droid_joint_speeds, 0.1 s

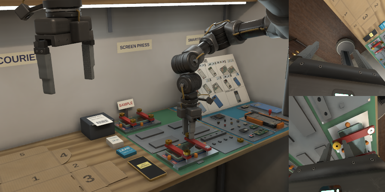R joints 78 31 -106 104 -71 -15 112, 457 -220 907, 0 0 -100, -76 65 0, 35. L joints 137 38 -133 99 -75 33 141, 516 366 1259, 0 0 -100, 0 -100 0, 110. Torso joints 864. Base. Camera 133 802 1391, 43 -85 -29, -90 -44 -3

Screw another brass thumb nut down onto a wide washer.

[0.13, -0.04, -0.23, 0.01, 0.17, 0.07, -2.20, 0.68, 0.00, 0.00, 0.00, 0.00, 0.00, 0.00, 0.00, 0.00, -0.001, 0.000, 0.000, 0.00]
